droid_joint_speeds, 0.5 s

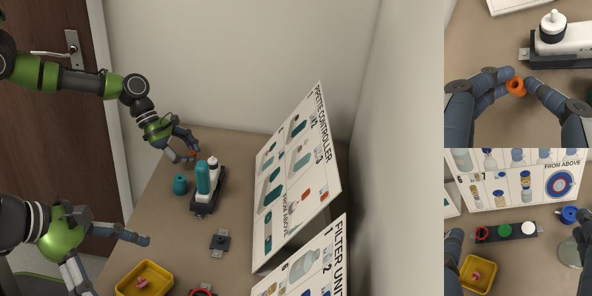R joints 13 -10 112 53 -72 55, 557 -220 245, 76 0 -65, 0 -100 0, 126, tips 0 -75 146, 12 74 147, -12 74 147. L joints 30 -11 83 50 -61 18, 488 341 48, 72 22 -66, 4 -96 -28, 12, tips 0 15 145, 12 -12 145, -12 -16 146. Torso joints 790. Base. Camera 809 -611 828, -19 77 -60, 97 25 1

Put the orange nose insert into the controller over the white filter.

[0.00, 0.00, 0.00, 0.00, 0.00, 0.00, 0.00, 0.000, 0.000, 0.000, 0.000, 0.000, 0.000, 0.000, 0.000, 0.000, -0.24, -0.10, 0.44, -0.13, -0.16, 0.37, 1.00, 0.000, 0.000, 0.000, 0.000, 0.000, 0.000, 0.000, 0.000, 0.000, 0.000, 0.000, 0.000, 0.000]
